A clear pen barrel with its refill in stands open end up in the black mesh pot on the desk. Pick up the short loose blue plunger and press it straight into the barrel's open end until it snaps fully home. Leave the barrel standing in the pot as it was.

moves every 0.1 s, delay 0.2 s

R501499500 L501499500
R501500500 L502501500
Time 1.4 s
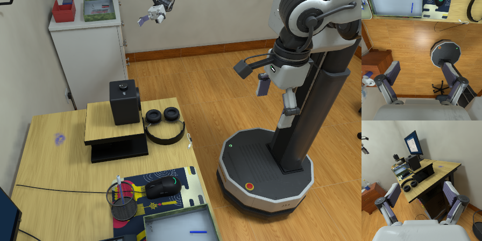C544 R463631560469507405410530531096e520560607 L551594367500600500479500598096e626514368

R501504500e499506498 L502504500e497503501
R501509501e499512498 L502509501e497509501
R501514501e499517499 L501514501e496514502
R501518501e499521499 L501519501e496518502
R501523500e498525497 L501523500e496522501
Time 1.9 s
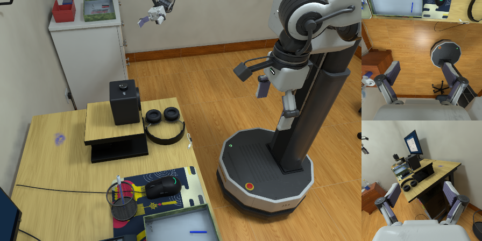C544 R463634560469507405410530531096e520563607 L551597367500600500479500598096e626517368

R501527500e497528496 L501527500e496524499
R501526500e497528496 L501526500e496523499
R502523500e498525497 L502524500e496522500
R502521500e499523498 L502521500e497520501
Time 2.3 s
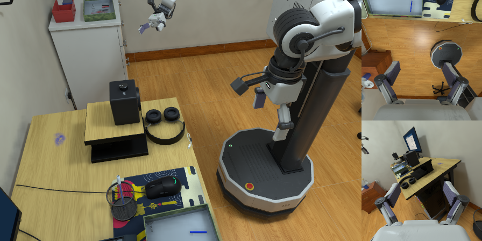C544 R463644561469507405410530531096e520573606 L551607367500600500479500598096e625527368

R501519500e499522498 L502520501e497520502
R501521500e499524498 L501521501e497520502
R501522500e499525498 L501522501e496521501
R501522501e499524498 L501522500e497521501
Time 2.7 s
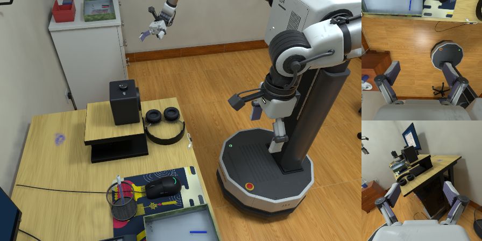C544 R463652560469507405410530531096e520582606 L551616367500600500479500598096e625536368

R501520501e499522499 L501520500e497520501
R501521500e499524498 L502521500e497521501
R501520500e499523498 L502521500e497521502
R501522500e499524498 L501522500e497522501
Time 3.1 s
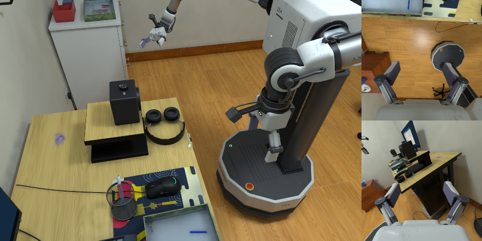C544 R463662561469507405410530531096e520591606 L551625367500600500479500598096e625544368

R501523500e499525498 L501523500e496522501
R501523500e499526498 L501523501e496522501
R501522500e499525498 L501522501e497522501
R501521501e499524499 L501521500e497521501
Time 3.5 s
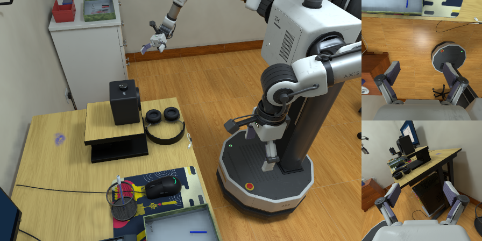C544 R463671560469507405410530531096e519600606 L551634367500600500479500598096e625554368

R501521501e499523499 L501521500e497521501
R501521500e499523499 L501522500e497521501
R501522500e499525498 L502523501e497522501
R501521500e499524498 L501522500e497521501
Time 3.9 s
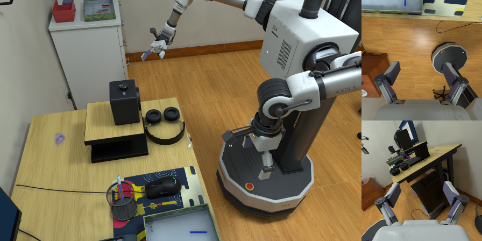C544 R463680561469507405410530531096e520609606 L551643367500600500479500598096e625563368

R501521500e499524498 L501521500e497521501
R501520500e499523499 L501520500e497521502
R501517500e501520500 L501516501e498519503
R501512501e501516501 L501512501e498515503
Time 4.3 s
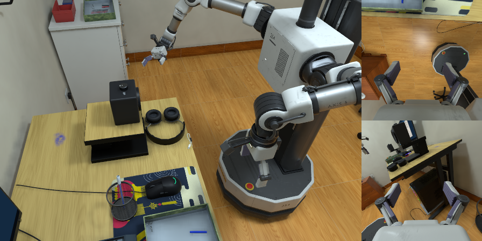C544 R463689560469507405410530531096e520618606 L551652367500600500479500598096e625572368

R501507501e500510500 L502507500e498509502
hold
hold
hold
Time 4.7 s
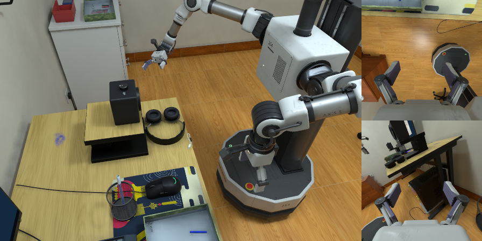C544 R463693561469507405410530531096e520622607 L551656367500600500479500598096e626576369

hold
L491501488501500498487
L480503475502500497465
L466506463502500496500
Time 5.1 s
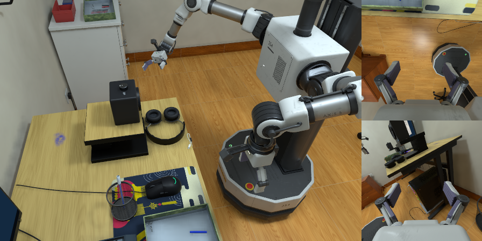C544 R463693561469507405410530531096e520622607 L550656365501600500479500598096e624576369

L457507458501502497460
L449508459500505499479
L444510464499508501484
L440515472498511504500
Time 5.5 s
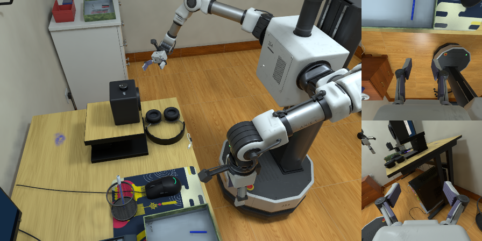C544 R463693560469507405410530531096e520622607 L534659350506600503481498598040e600577374

L441520480497512506500
L452533488497511506500
L468544494498508505500
L485542497
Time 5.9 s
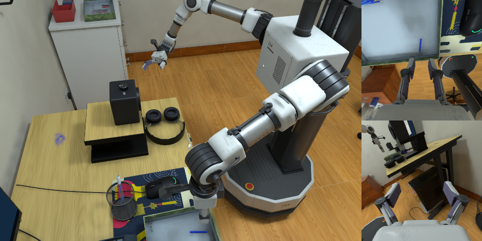C544 R463693561469507405410530531096e520622607 L511668342503600501496499600032e575589379

L496530499499502502500
L500515500
L501506501
hold
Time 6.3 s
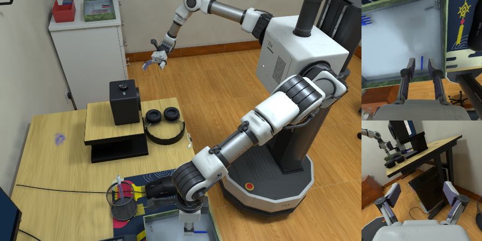C544 R463693560469507405410530531096e520622607 L507681341501600500500500600032e569597379

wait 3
L502499500
L503498500
hold
hold
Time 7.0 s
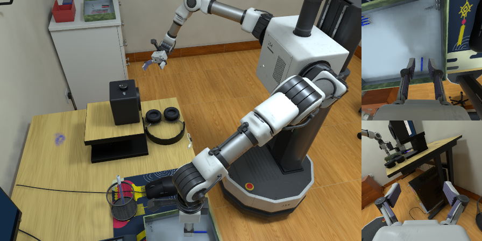C544 R463693561469507405410530531096e520622607 L507681341500600500500500600032e570597379

hold
L500510501
L499519502500499500494
L499521502
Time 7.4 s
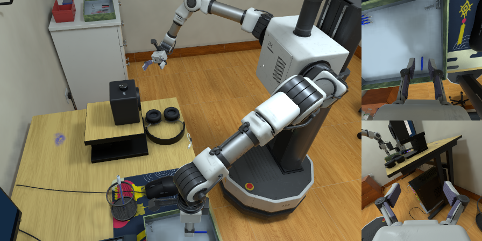C544 R463693561469507405410530531096e520622607 L507681341500600500500500600032e570597379

L500516501500500501494
L501511501500500501500
L501508501
L501505501
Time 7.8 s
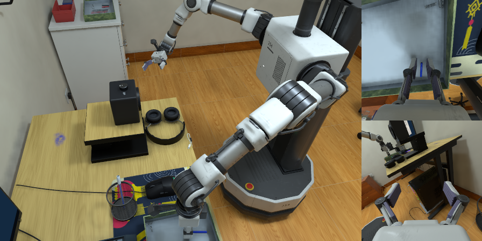C544 R463693560469507405410530531096e520622607 L506689341500600500500500600020e568601379

hold
hold
L501500500500500500490
L501500500500500500490
L501500500500500500490
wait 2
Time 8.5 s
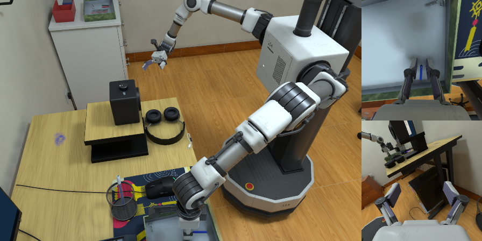C544 R463693561469507405410530531096e520622607 L506690341500600500499500600020e567601379

hold
L501500500500500500485
hold
hold
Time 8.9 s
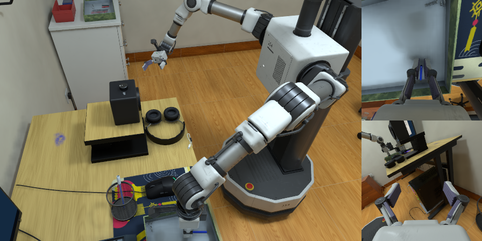C544 R463693561469507405410530531096e520622607 L506691341500600500499500600010e567602379

hold
hold
hold
L501484500
L501468502501500501500
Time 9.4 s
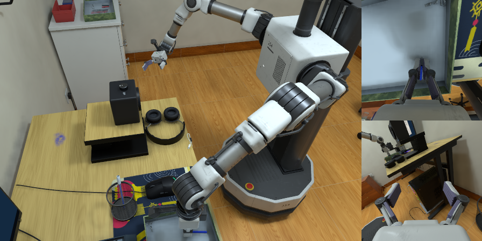C544 R463693561469507405410530531096e520622607 L506691341500600500499500600005e567602379

L497455509504503503500
L493455519509507505500
L486471530515512509500
L481489539520515512500
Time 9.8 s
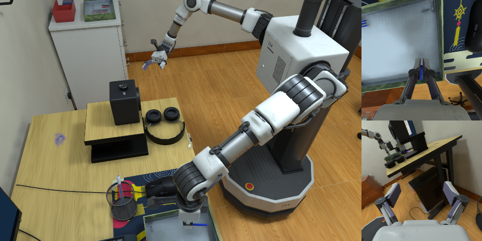C544 R463693561469507405410530531096e520622607 L505676345496600505504495600005e571594380

L477496542522517516500
L475490541521517519500
L475480538519515522500
L475473535518514524500
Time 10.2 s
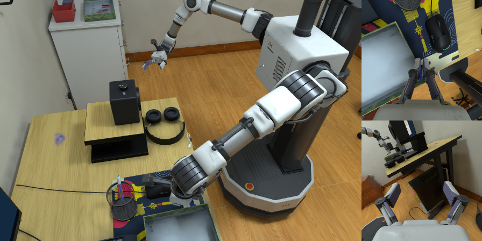C544 R463694560469507405410530531096e520622607 L496672360482593533528472592005e570594380

L474469532517512526500
L473468528516510528500
L473468523514508529500
L473468518512506531500
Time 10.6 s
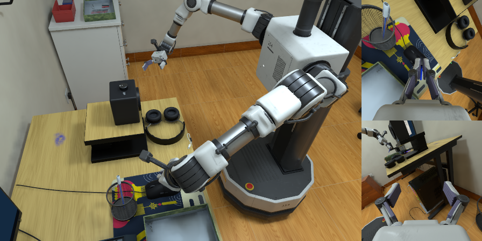C544 R463693561469507405410530531096e520622607 L485660373463573557553467578005e570594381

L474470512509503532500
L474472507508500532500
L475475502506497532500
L476477497504495532500
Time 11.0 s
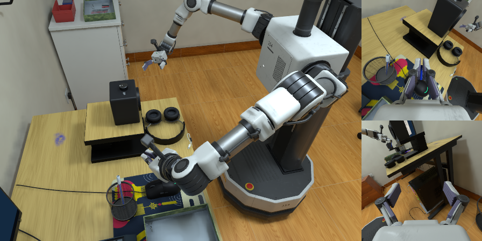C544 R463693561469507405410530531096e520622607 L474648379442544568569483570005e570595380

L478483491502492532500
L480489487501489531500
L483498482500487530500
L486506480499486526500
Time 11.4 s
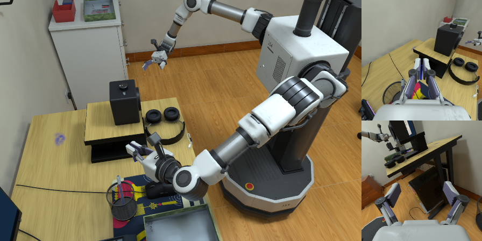C544 R463693561469507405410530531096e520622607 L465641377424513563565509576005e568599379

L491514485499489518500
L496516492500494509500
L500511498
L502504500500499501500
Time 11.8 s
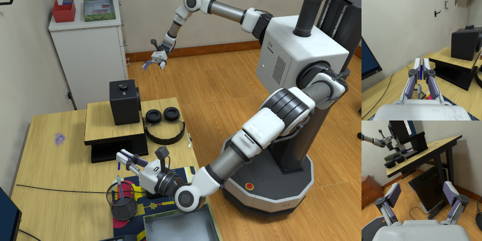C544 R463693560469507405410530531096e520622607 L461645371415493552550524584005e564608379

hold
hold
L501500500
hold
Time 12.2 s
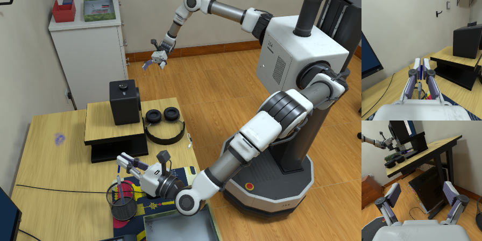C544 R463693561469507405410530531096e520622607 L461646371415492552549524584005e564608379

hold
L501499500
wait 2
L499501499
L498503498
L499504498501500500500
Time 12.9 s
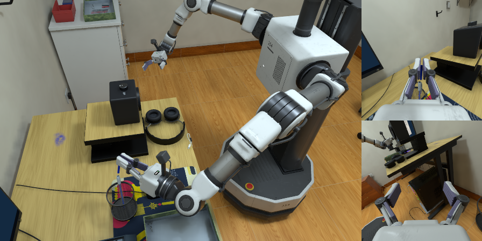C544 R463693561469507405410530531096e520622607 L461647371415492552549524584005e564609379

L500503498
hold
hold
hold
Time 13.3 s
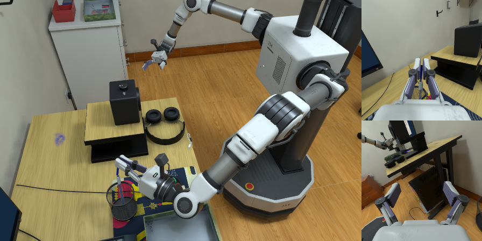C544 R463693561469507405410530531096e520622607 L460648370415492552549523584005e563611379

hold
hold
L502498500
hold
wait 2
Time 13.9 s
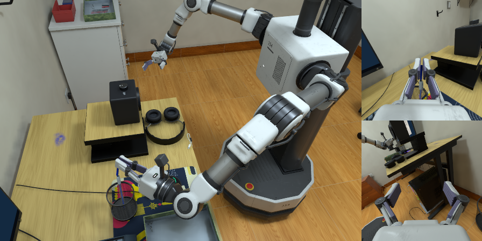C544 R463693561469507405410530531096e520622607 L460648370415492552549523584005e563611379

L501501500
L501502500499499500500
L502501499
L503500499
L504499499
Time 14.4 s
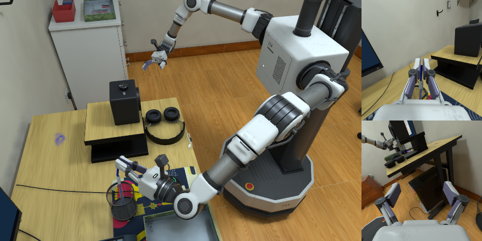C544 R463693561469507405410530531096e520622607 L460649370414492551548524584005e563611379

L503499499
L501499500498499496500
L498500502495498492500
L498499502496498493500
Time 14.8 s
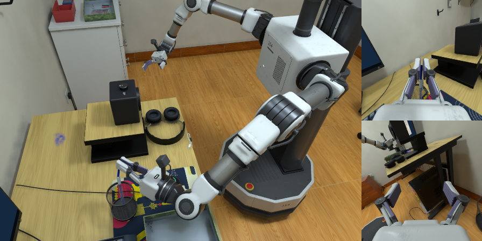C544 R463693561469507405410530531096e520622607 L460649369414492551548524584005e564610378

hold
hold
hold
L499499501499499495500
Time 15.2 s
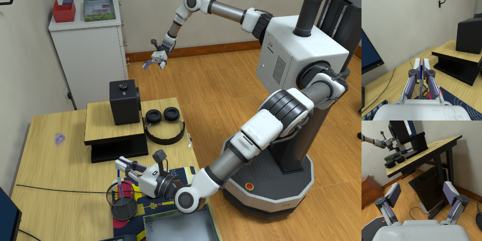C544 R463693561469507405410530531096e520622607 L459649370413501549548524584005e564607379

L497499501498498490500
L496500500496498489500
L497502499496498491500
L498505499496498494500
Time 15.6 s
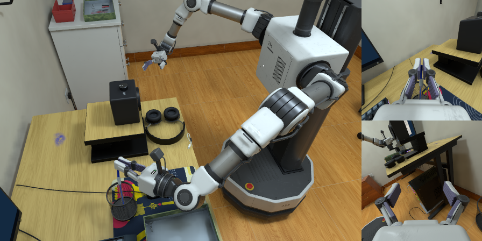C544 R463693561469507405410530531096e520622607 L458649370413509548549521585005e565604380

L499507498
L501509498
L502510497
L502511497
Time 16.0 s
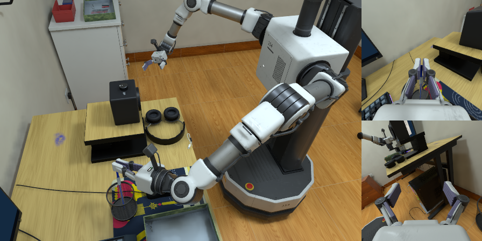C544 R463693561469507405410530531096e520622607 L457652369413517546549522585005e564604380

L502511497
L502509497
L502507498
L501505498
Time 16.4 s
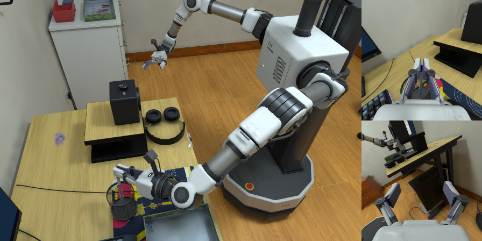C544 R463693561469507405410530531096e520622607 L457656368413517546549522585005e563608380

L501503499
hold
hold
hold
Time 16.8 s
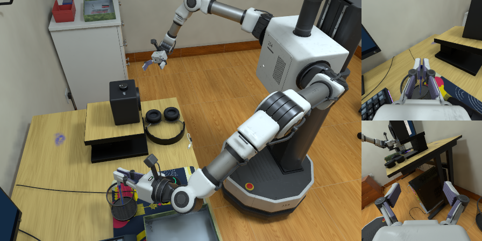C544 R463693561469507405410530531096e520622607 L457658368413517546549522585005e563609379

L501498500
L501497501
L501495502
L501494502
hold
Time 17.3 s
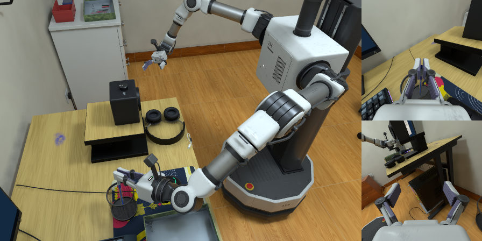C544 R463693561469507405410530531096e520622607 L457658368413517546549522585005e563608380

hold
hold
L502499501501500500500
L502498501502500500500
L502498499504501501500
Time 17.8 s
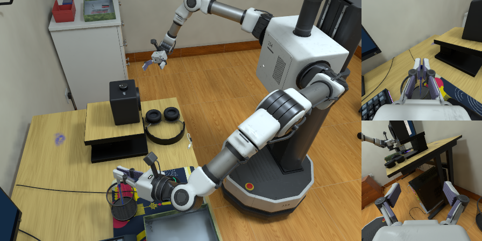C544 R463693561469507405410530531096e520622607 L457657368413517546549521585005e563608380

L501499498506501501500
L501502498
L501502499
hold
